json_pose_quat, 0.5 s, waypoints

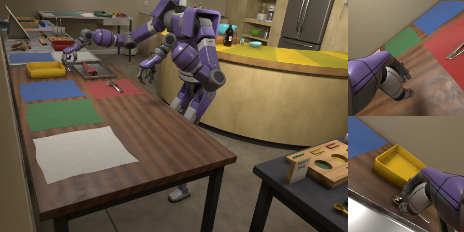R 627 -381 920, 9 0 -100, 100 2 9, 16, tips 15 31 125, 24 62 125, 6 62 125, -10 40 66. L 384 253 989, 0 0 -100, -100 -2 0, 22, tips 15 -28 124, 24 -65 126, 7 -66 125, -10 -40 66. Base. Camera 953 1445 1409, -48 -77 -41, -86 50 8
{"right": {"position": [0.627, -0.381, 0.920], "rotation": [0.032, 0.701, 0.712, 0.032], "gripper": 0.016, "thumb": [0.015, 0.031, 0.125], "index": [0.024, 0.062, 0.125], "middle": [0.006, 0.062, 0.125], "ring": [-0.010, 0.040, 0.066]}, "left": {"position": [0.384, 0.253, 0.989], "rotation": [0.001, -0.713, 0.701, 0.002], "gripper": 0.022, "thumb": [0.015, -0.028, 0.124], "index": [0.024, -0.065, 0.126], "middle": [0.007, -0.066, 0.125], "ring": [-0.010, -0.040, 0.066]}, "base": [0.000, 0.000, 0.000]}

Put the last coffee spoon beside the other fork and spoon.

{"right": {"position": [0.627, -0.381, 0.903], "thumb": [0.015, 0.031, 0.124], "middle": [0.006, 0.063, 0.125]}, "left": {"gripper": 0.023}}
